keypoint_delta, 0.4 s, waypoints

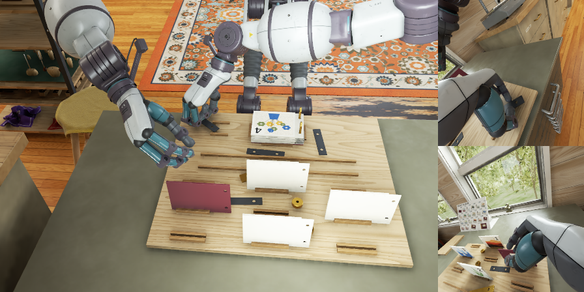R -105 597 611, 76 64 -8, -11 1 -99, 16, tips 21 40 153, 30 76 154, 6 76 154. L -88 754 874, 0 100 0, 70 0 71, 5, tips 24 -39 133, 27 -75 135, 9 -54 90. Base. Camera 772, -4 70 71, 100 5 0

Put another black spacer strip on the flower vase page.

R500500500500500496501500505t500500500i500500500m500500500 L546450491500500494503500506t501491496i502509497m500500494 B500500500
